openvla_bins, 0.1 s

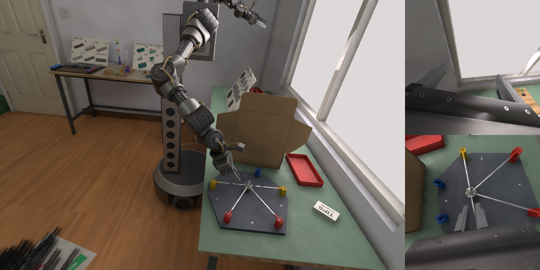R 134 166 808, 52 75 41, -7 52 -85, 15. L 455 -807 1488, 90 44 6, -27 65 -71, 110. Base. Camera 1395, 7 -85 -52

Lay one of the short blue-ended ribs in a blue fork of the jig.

134 112 117 125 127 127 41 128 128 128 128 128 128 255 128 128 128
